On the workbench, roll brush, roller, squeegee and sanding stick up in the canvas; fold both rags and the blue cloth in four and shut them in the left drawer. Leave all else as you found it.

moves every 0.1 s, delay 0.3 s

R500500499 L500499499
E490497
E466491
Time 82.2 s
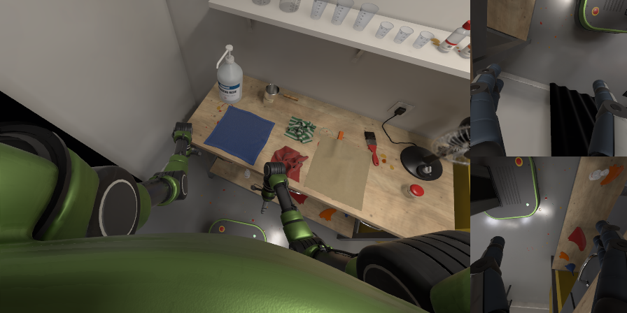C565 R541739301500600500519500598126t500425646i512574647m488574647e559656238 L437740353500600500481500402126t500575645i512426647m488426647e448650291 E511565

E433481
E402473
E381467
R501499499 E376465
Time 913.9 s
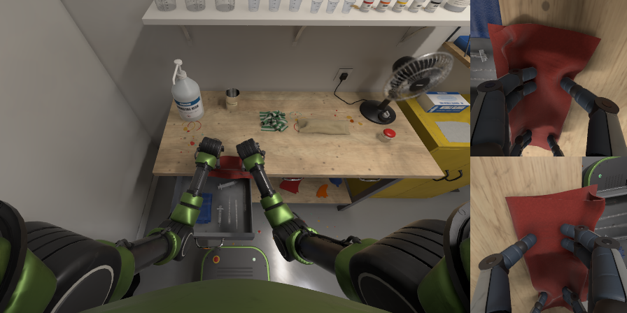C558 R516704365500600499492499400033t500474645i512525647m488525646e548654269 L479704367500600499503501600033t500526645i512475646m488475646e454655268 E500558

hold
hold
R500500499
hold
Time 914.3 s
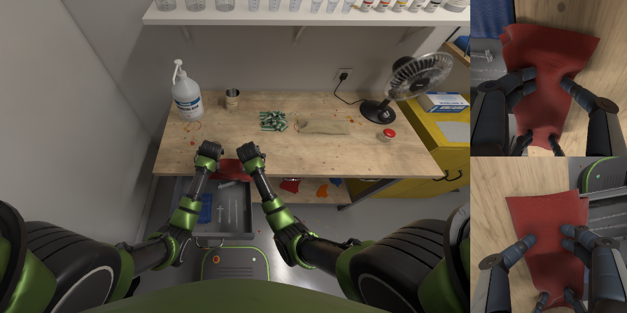C558 R516704362500600499492499400033t500474645i512525647m488525646e549655266 L479704364500600499503501600034t500526645i512475646m488475646e453656265 E500558

hold
hold
hold
hold
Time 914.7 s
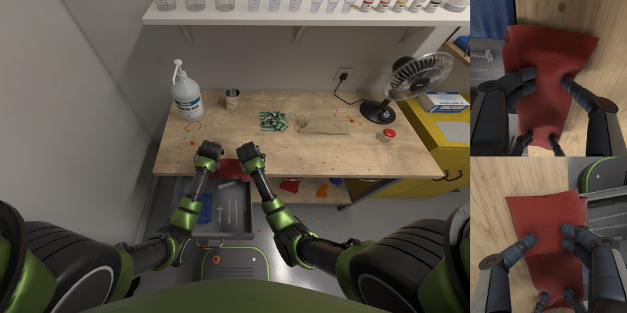C558 R516704362500600498492498400033t500474645i512525647m488525646e549655266 L479703364500600499503501600034t500526646i512475646m488475646e453656264 E500558

hold
Rm500501501
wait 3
Lt500499499
hold
Rm500501500
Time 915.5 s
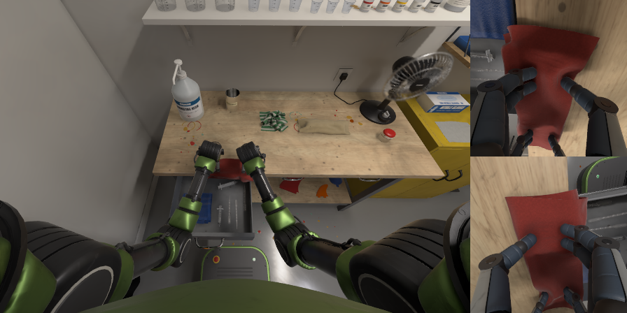C558 R516704362500600498492498400033t500474645i512525647m488525647e549655266 L479703364500600499503501600034t500526646i512475646m488475646e453656264 E500558

hold
hold
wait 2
Lt500501501
R500501499500501500500 L500500497500501500500
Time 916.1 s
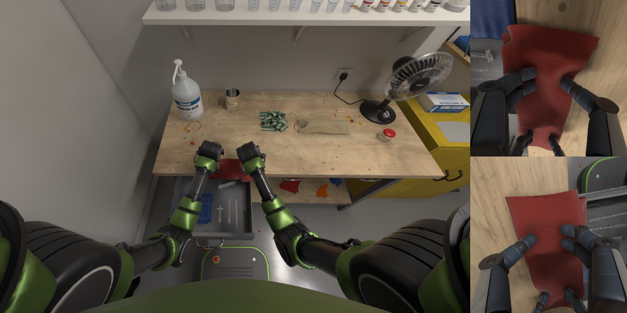C558 R516704362500600498492498400033t500474645i512525647m488525647e549655266 L479704364500600498503502600033t500525645i512475646m488475646e453656264 E500558

R500500497500502500500 L500500494500502500500
R500500496500503500500m500502500 L500501492500503500500
R500500496500503500500 L500501490
R500500496 L500501491500502500500
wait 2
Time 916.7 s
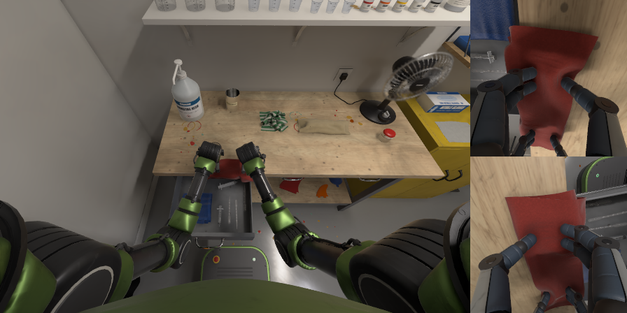C558 R516704361500600498490498401033t500474645i512525647m488525647e549655265 L479703363500600499505501600034t500527646i512475646m488475646e453656263 E500558

Lt500499500
Rm500500501
hold
hold
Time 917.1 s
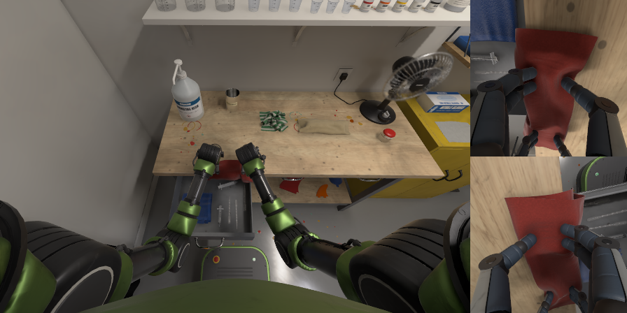C558 R516704360500600498488498401034t500474645i512525647m488526647e549656265 L479704361500600499507501600034t500527646i512475646m488475646e452657261 E500558

hold
Rm500500499
Lt500498500
hold
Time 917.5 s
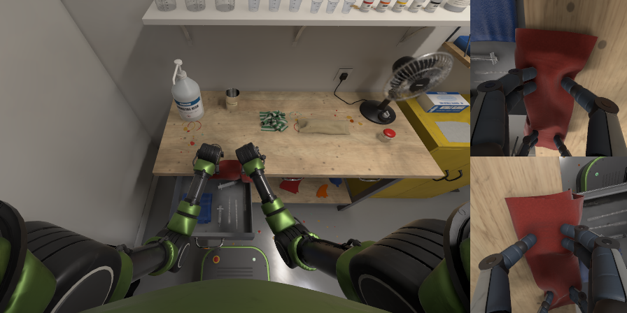C558 R516704360500600498488498401034t500474645i512525647m488526647e549656265 L479704361500600499507501600034t500527646i512475646m488475646e452657261 E500558

R500500501 L500501500
R500500504 L500501503
R500500508 L500501508
R500500513 L500501513499499500500
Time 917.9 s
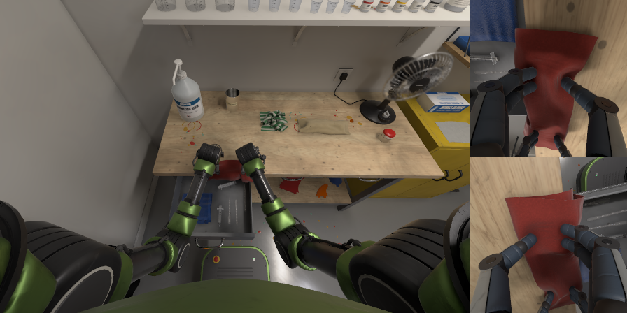C558 R516704360500600498488498401034t500474645i512525647m488525646e549656265 L479704361500600499507501600034t500526646i512475646m488475646e452657261 E500558

R500500516500499500500m500499500 L500500518t500501500
R500501518t500499500 L500500520t500503500
R500500518 L500500520500499500500
R501500518500499500500 L500500520t500504501
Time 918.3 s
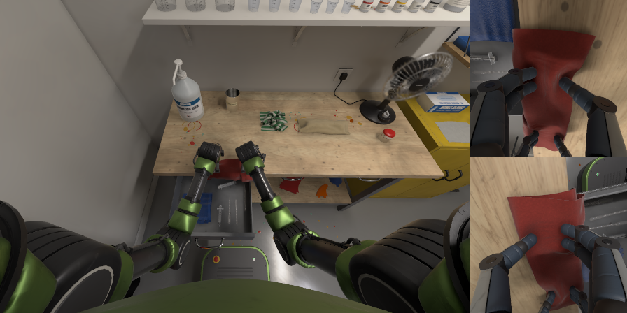C558 R516704363500600498488498401033t500475645i512525647m488526646e548655268 L479704363500600499506501600031t500523645i512475646m488475646e453656264 E500558

R501500518500498500500t500498501 L500500520500498500500
R501500518t500498501 L500500520
R500500518t500497501 L500500520t500503501
R500501518500499500500 L500500520500499500500t500503501
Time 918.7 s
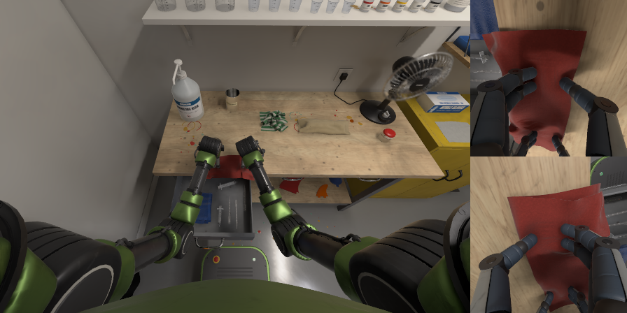C558 R516704368500600498489498401033t500475645i512525647m488525646e546653273 L479704369500600498505502600032t500524645i512475646m488475646e454654270 E500558

R500501518 L500500520
R500501518500499501500 L500500520501498500500
R500501518500499501500 L500500520
R500501518500498500500 L500500520
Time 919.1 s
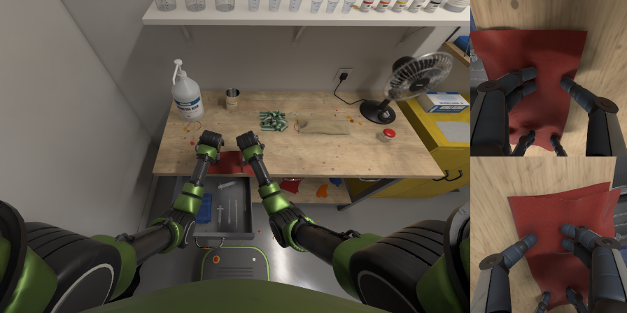C558 R516704376500600498491498400033t500474645i512525647m488525646e545651279 L479703377500600498504502600033t500526645i512475646m488475646e456652277 E500558

R501501518 L500500520500499500500
R500501518 L501500520
R500501517500499500500t500497501 L501500519500499500500t500502500
R500500515 L500500517500499500500
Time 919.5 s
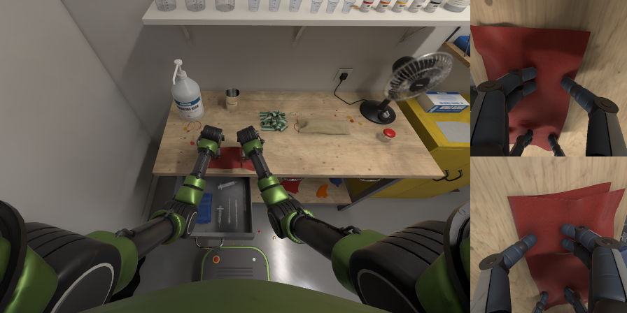C558 R516704383500600498493498400033t500474645i512525647m488525646e544648284 L479703385500600499502501600034t500526646i512475646m488475646e457649284 E500558

R501500513 L500500515500499500500
R501501510500499500500 L500500511500499500500t500501500
R501501507 L500500507
R500501503 L500500503
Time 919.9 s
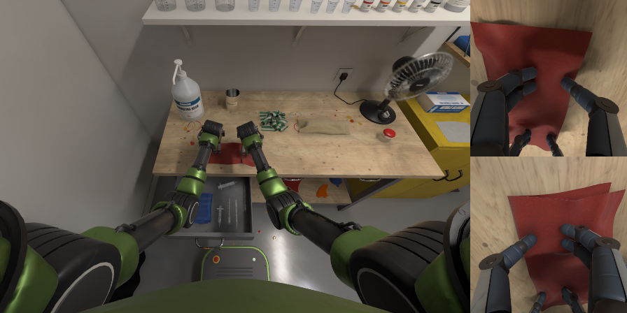C558 R516704389500600498494498400033t500474646i512525647m488525646e542645290 L479703391500600499501501600035t500527646i512475646m488475646e458646290 E500558

hold
Rt500498500
L500500500
Lt500500501
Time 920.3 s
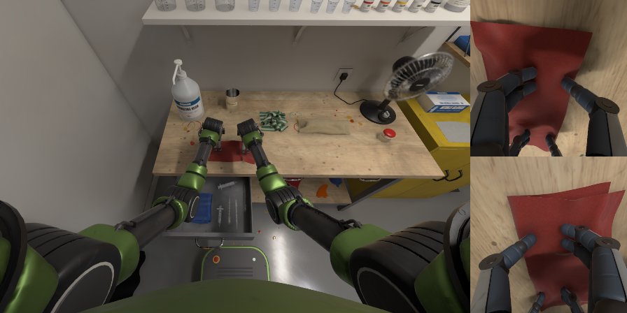C558 R516704392500600498495498400034t500474646i512525647m488525646e542643293 L479704395500600499500501600035t500527645i512475646m488475646e459644293 E500558

R500498499 L500498500
R500489499 L500494499
R500479499500502500500 L500488499
R499469498501508500500t500501500 L500479498500499500500
R497464496501514500500 L499472497500498500500t500499499
R495464494501519500500t500502500 L496469494500497500500
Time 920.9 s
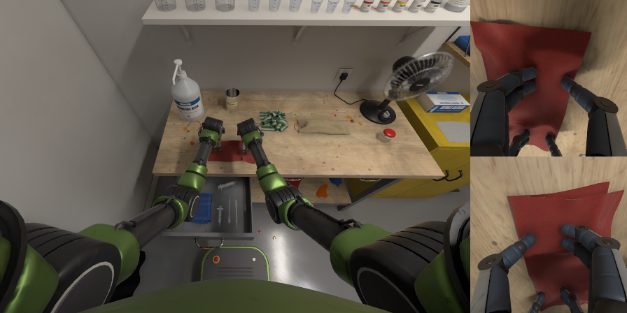C558 R516703392500600498495498400035t500472646i512525647m488525646e542643293 L479703395500600499500501600034t500527646i512475646m488475646e459644293 E500558

R494468493500522500500 L493469491500496500500
R492472492500523500500 L489471488500495500500
R491475492500523500500 L485472485501495500500
R490477492501522500500 L482473482500495500500
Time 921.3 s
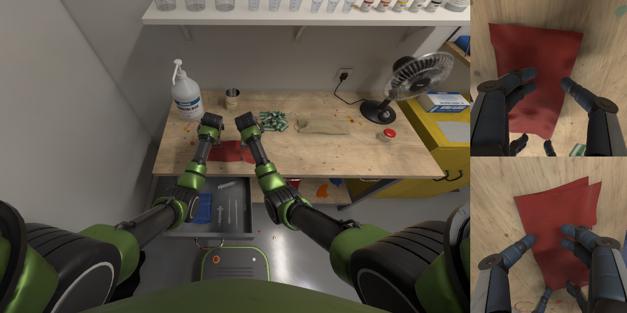C558 R516692391500600499481499402034t500473646i512525647m488525646e541643292 L478695394500600499498501600034t500526646i512475646m488475646e459644293 E500558

R489479492501522499500 L480474480500495500500
R489482492500522499500 L479475478500495501500
R490483493500523499500 L478476478500495501500
R491484494500523500500 L477476479500494501500
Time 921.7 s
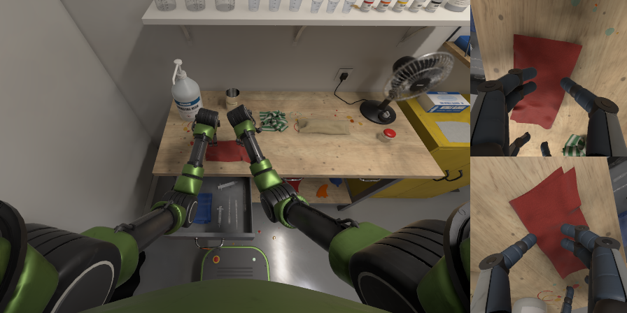C558 R513683388499600500455499411034t500474646i512525647m488525646e537642294 L474685389501600500492500600033t500526645i512475646m488475646e457646289 E500558

R491485495500523500500 L477477480501494500500
R490485495500522500500 L478478481501495500500
R490486495500523500500 L478479483502495501500
R490486496500523500500 L478479483502494501500
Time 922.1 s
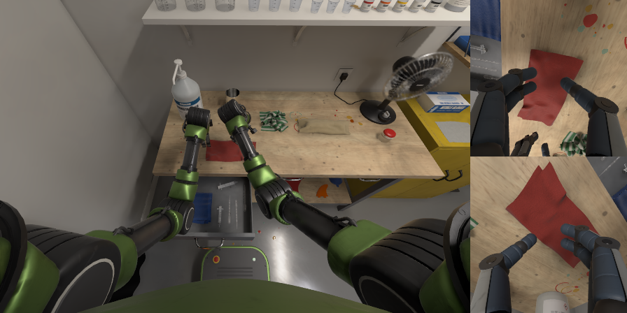C558 R510677387500600500435500424034t500474646i512525647m488525646e533639296 L467677383500600500487500599033t500526645i512475646m488475646e454649284 E500558

R490488496500523500500 L477480484503494501500
R490489497500522500500 L475481484503494501500
R490490497500522500500 L475483484503494501500
R491492497499520500500 L477484486503495501500
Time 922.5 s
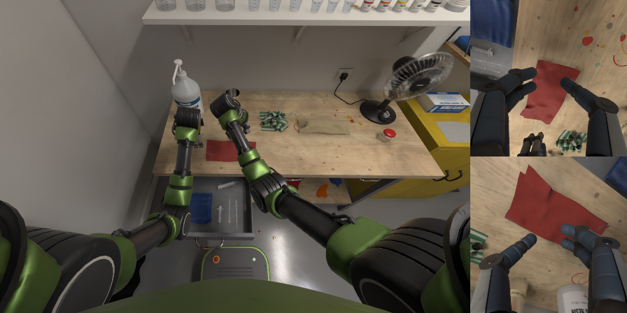C558 R505672385500600501414500448034t500474646i512525647m488525646e529634300 L458669376500600502479498598033t500526645i512475646m488475646e452651280 E500558

R492494497499517500500 L481487488503496501500
R494496498500513500500 L485490490502497501500
R496497498500509500500 L489492493501497501500
hold
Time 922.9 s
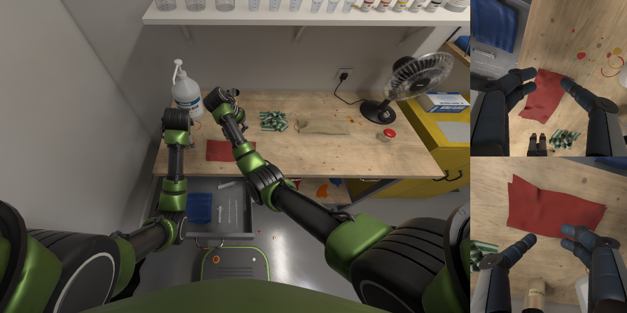C558 R502668384500600501404500473034t500474646i512525647m488525646e525629304 L449663371499600507472493596033t500526645i512475646m488475646e450652277 E500558

hold
hold
hold
hold
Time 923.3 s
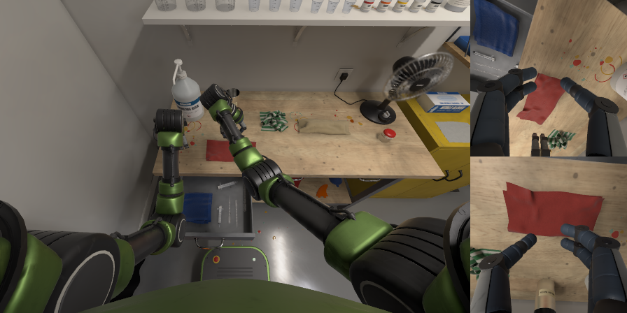C558 R500668384500600500401500485034t500474646i512525647m488525646e524626306 L445660369498600508469491595033t500526645i512475646m488475646e449653275 E500558

hold
L502499499
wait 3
Rt500498500i500501500m500502501
Rt500484502i500516502m500516503
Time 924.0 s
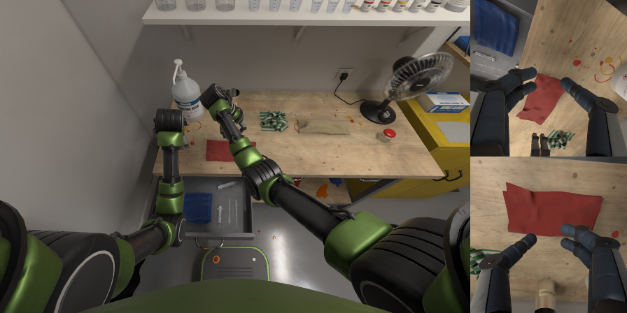C558 R500668384500600500401500486034t500474646i512525647m488525646e523626306 L445660369497600508469492595033t500526645i512475646m488475646e449653275 E500558

Rt500456499i500541500m500544500
Rt500441490i500560491m500559491
Rt500442480i500557483m500558481
Rt500463481i500539481m500538481
Rm500519487
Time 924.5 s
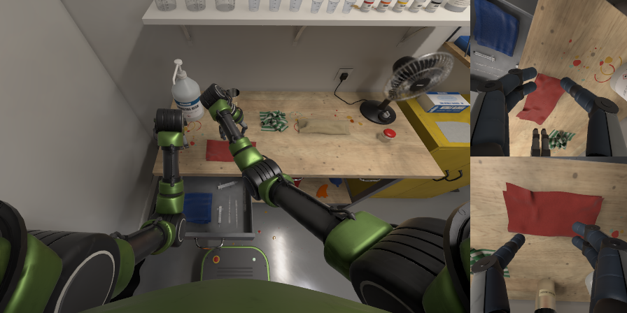C558 R500668384500600500401500486090t500445648i512552649m488553650e523626306 L445660369497600508469492595033t500526645i512475646m488475646e449653275 E500558

Ri500508493
hold
R501501499t500499499 L501500498
R501505499e500504502 L501505498e500506500
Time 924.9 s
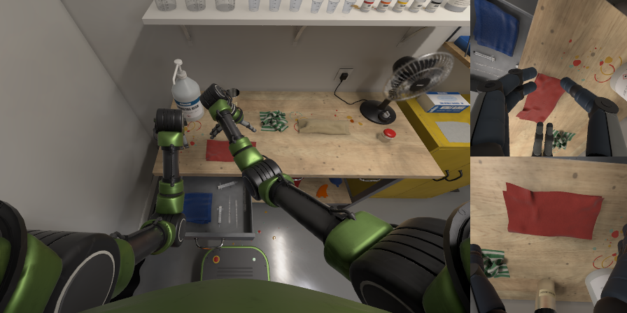C558 R500668384500600500401500486126t500398628i512600631m488600630e523626306 L445660369497600508469492595033t500526645i512475646m488475646e449653275 E500558

R501513498e500513501 L501513499e500514500
R501522498e500520501 L501523499e500522500
R501530499e500524501 L501530499e500525498
R501530499e500524501 L501530499e500526498
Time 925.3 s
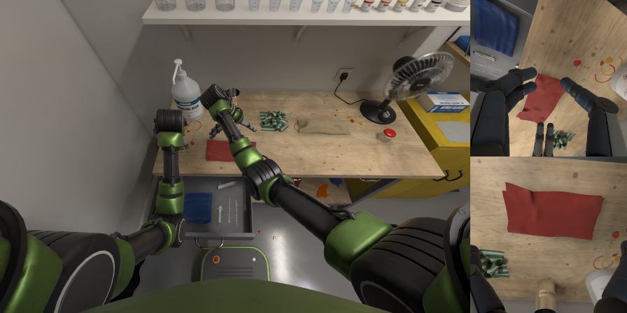C558 R500668384500600500401500486126t500397627i512602629m488602629e523625307 L445660369497600508469491595033t500526645i512475646m488475646e449652275 E500558

R501526499e500524501 L500526499e500525500
R501524498e500524501 L500524499e500525501
R501524498e500524502 L501523499e500525501
R501523499e500523502 L501523499e500525501
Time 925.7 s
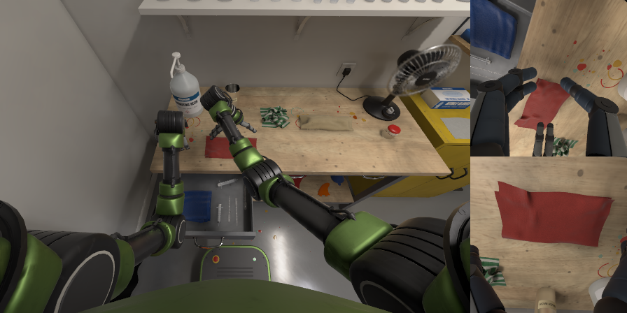C558 R500670384500600500401500486126t500397627i512602629m488602629e524625306 L445662369497600508469492595033t500526645i512475646m488475646e449652274 E500558

R501519499e499522503 L501518499e500524504
Re499516503 L501511499e500517504
hold
hold
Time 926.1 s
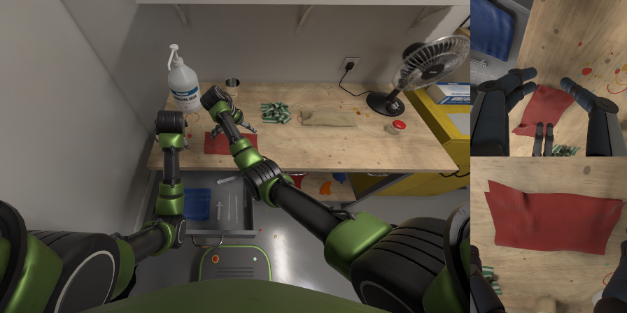C558 R500669384500600500401500486126t500397627i512602629m488602629e524625306 L445662369497600508469491595033t500526645i512475646m488475646e449652274 E500558

hold
hold
hold
R499505501500501500500
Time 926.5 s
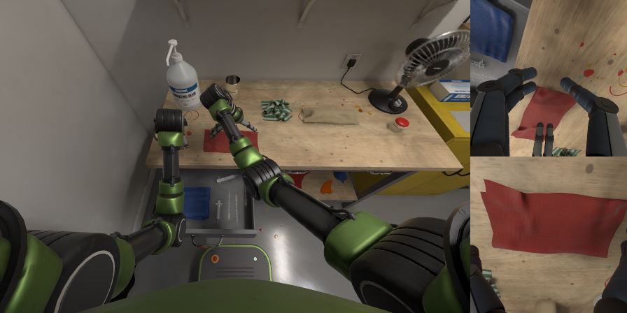C558 R500667384500600500401500486126t500397627i512602629m488602629e524626306 L445660369497600508469491595033t500526645i512475646m488475646e449653275 E500558

R496510503500503500500
R494516504500504501500
R493521505500505501500
R494524505500505501500
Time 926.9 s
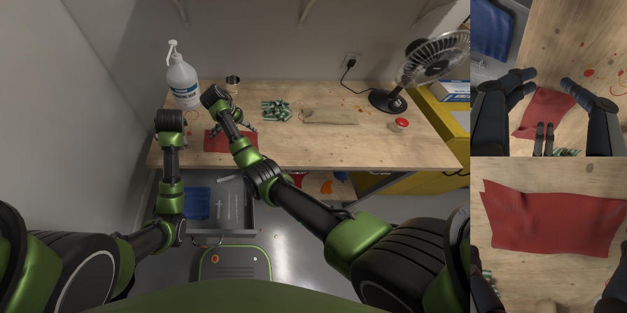C558 R500668384500600500401500486126t500397627i512602629m488602629e523626307 L445660369497600508469492595033t500526645i512475646m488475646e449653275 E500558

R496526504500506501500
R498524502
R500521501501503501500
R501516500501502501500
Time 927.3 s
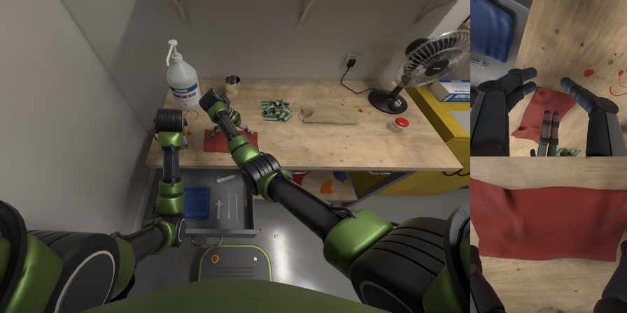C558 R497676386500600499400500492126t500397627i512602629m488602629e522622309 L445660369497600508469492595033t500526645i512475646m488475646e449653275 E500558

R501512499
R501508499
R501507499
R501505499
